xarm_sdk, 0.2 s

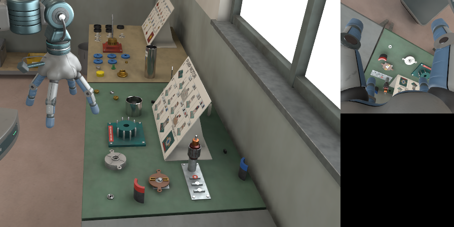R 423 -78 371, 0 0 -100, 0 100 0, 160, tips 0 -93 158, 93 0 158, 0 93 158, -93 0 158. Base. Camera 779 -994 919, -5 86 -50, 99 11 8
arm.set_servo_cartesian([422.9, -77.8, 370.6, 179.9, 0.0, 180.0])
arm.set_gripper_position(850)
arm.move_thumb(0.0, -93.3, 157.6)
arm.move_index(93.1, 0.0, 157.6)
arm.move_middle(0.0, 93.1, 157.6)
arm.move_ring(-93.1, 0.0, 157.6)
base.move(0.0, 0.0, 0.0)

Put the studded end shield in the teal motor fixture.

arm.set_servo_cartesian([422.9, -77.4, 370.8, 180.0, 0.0, 180.0])
base.move(0.0, 0.0, 3.1)
